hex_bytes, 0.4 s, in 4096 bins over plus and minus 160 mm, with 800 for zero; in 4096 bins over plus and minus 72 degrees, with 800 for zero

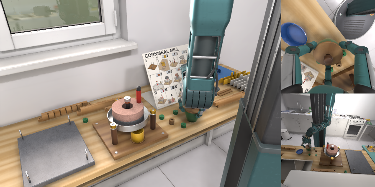R 239 596 872, 0 100 0, -67 0 -74, 70, tips 0 -43 152, 36 21 153, -39 22 153. Base. Camera 633, -1 50 87, 100 2 0

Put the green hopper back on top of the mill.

7DB8326718018007D5A1D8008107FE7EE7F17F08177FA7EE800800800
